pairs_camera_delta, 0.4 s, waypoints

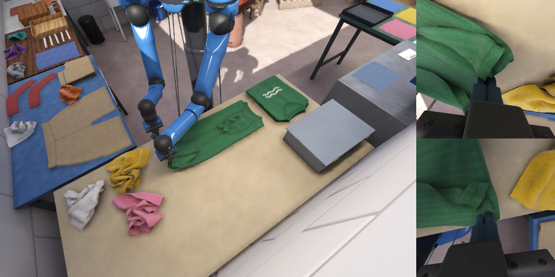R -297 -19 1077, 0 60 80, -84 43 -32, 3. L -210 95 999, -9 32 94, -85 48 -24, 6. Base. Camera 1792, -6 -52 -85

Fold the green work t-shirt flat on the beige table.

R: position x=-2 y=-15 z=-25 grip=+3 | L: position x=-2 y=-16 z=-25 grip=+1 | base forward=+0 left=+0 turn_left=+0.0
